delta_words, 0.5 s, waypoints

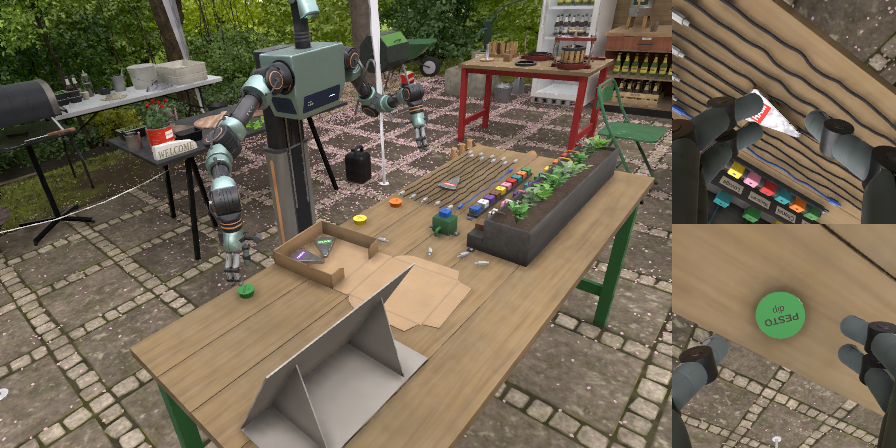R -337 743 1101, 0 100 0, -16 0 -99, 80, tips 0 -50 145, 12 48 147, -12 48 147. L 331 680 1879, 16 94 -30, 26 25 93, 30, tips 0 24 146, 12 -23 147, -12 -23 147. Base. Camera 832, -4 48 88, 100 8 0

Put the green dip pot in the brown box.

R down 40 away 3 tipaway 0 close 12t500506500i500492500m500494500 L right 0 tipaway 0 open 1t500499499i500500500m500500500 B501500500
